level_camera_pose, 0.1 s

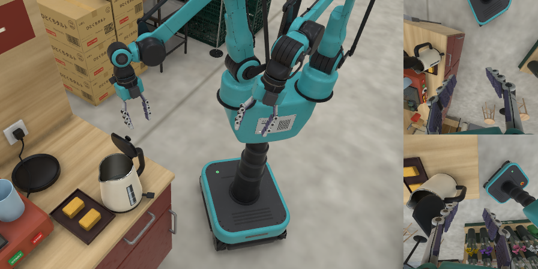R -177 852 838, 17 98 -14, 78 -5 63, 62. L 193 704 679, -20 97 -12, 98 19 -9, 74. Camera 1987, 4 74 67, 100 -6 0
R456713460517598486578495563062 L548676420480597488598519491074

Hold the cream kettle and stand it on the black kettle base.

R451722457522596484568496573056 L531680424473595486595524482068
